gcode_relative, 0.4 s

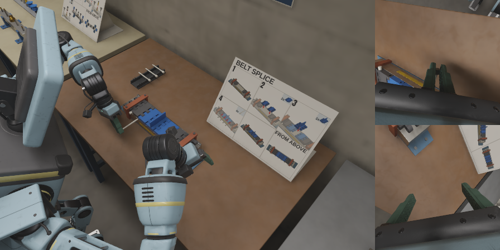R 532 -294 1040, 49 -4 -87, 86 -16 49, 100. L 395 68 938, 12 -42 -90, -22 87 -44, 9. Base. Camera 292 -673 1789, 32 56 -76, 87 -49 0

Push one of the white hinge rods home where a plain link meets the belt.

T2 G91 G1 X5.9 Y1.3 Z-1.3 A0.0 B0.0 C0.0 S0.2
